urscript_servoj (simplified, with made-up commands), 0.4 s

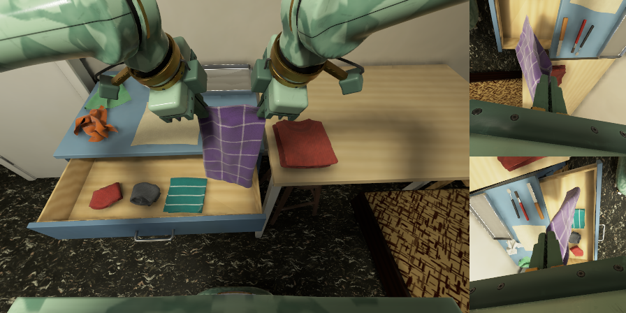R joints 135 26 -116 121 112 -67 19, 440 -54 1106, 36 17 -92, -93 0 -37, 2. L joints 100 36 -79 124 109 -99 26, 440 65 1104, 36 -27 -89, 93 0 37, 2. Torso joints 340. Base. Head 0 54. Camera 139 1 1367, 59 0 -81, 0 -100 0
right: servoj([2.3610, 0.4568, -2.0267, 2.1135, 1.9581, -1.1622, 0.3319])
right: rq_move(250)
left: servoj([1.7450, 0.6342, -1.3830, 2.1646, 1.8976, -1.7204, 0.4464])
left: rq_move(250)
set_torso([0.340])
set_base([0.000, 0.000, 0.0000])
set_head([0.0008, 0.9425])

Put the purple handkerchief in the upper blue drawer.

right: servoj([2.3612, 0.4628, -2.0271, 2.1172, 1.9568, -1.1613, 0.3298])
right: rq_move(255)
left: servoj([1.7477, 0.6289, -1.3850, 2.1628, 1.8988, -1.7225, 0.4512])
left: rq_move(255)
set_base([-0.005, 0.046, 0.0172])
